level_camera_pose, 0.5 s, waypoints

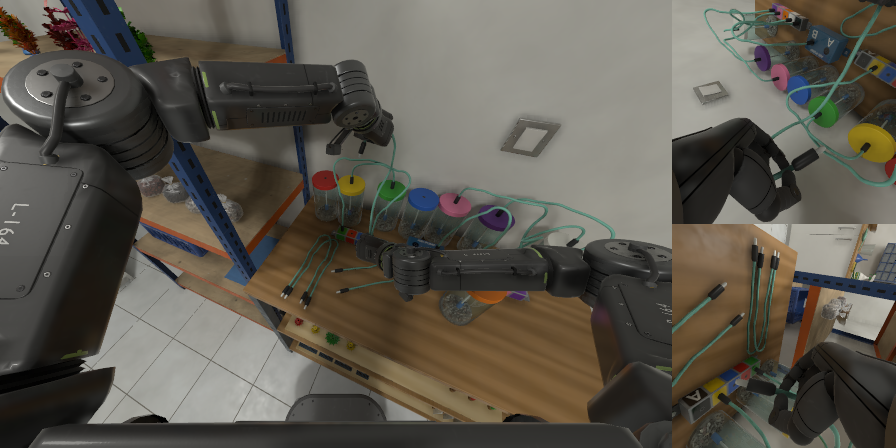R 100 496 357, 30 57 77, -95 20 23, 0, tips 15 31 90, 16 44 91, 6 38 53, -8 36 47, -18 35 42. L 72 267 506, -20 53 82, -93 -36 1, 0, tips 16 -29 91, 16 -43 92, 5 -38 52, -9 -36 47, -19 -35 43. Base. Head 0 49. Camera 672, 0 75 66, 100 0 0
R525624339530557577405520523000t500500500i500500500m500500500r500500500l500500500 L518567376480553582407464501000t500500500i500500500m500500500r500500500l500500500 B500500500 E500500

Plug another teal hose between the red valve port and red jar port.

R516633351528551581405503531000t504523484i506478481r500499501l501499501 L505576404471541586405481477000t504472477i507525473m500500501r500500499l501499499 E501500
